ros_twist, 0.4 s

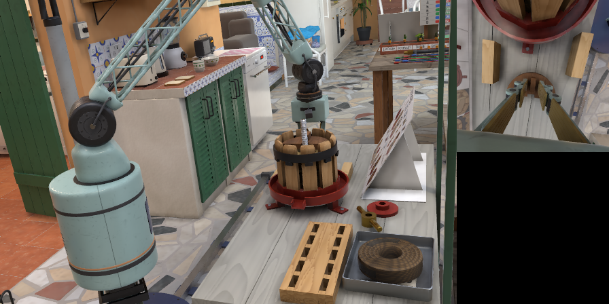R 767 -32 46, 0 0 -100, -76 65 0, 32. Base. Camera 13 -1497 690, 27 91 -33, 94 -32 -13

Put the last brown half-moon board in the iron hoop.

twist: {linear: {x: 0.000, y: 0.000, z: -0.001}, angular: {x: 0.00, y: 0.00, z: 0.00}}
gripper: {position: 0.000}
cmd_vel: {linear: {x: 0.000, y: 0.000}, angular: {z: 0.000}}
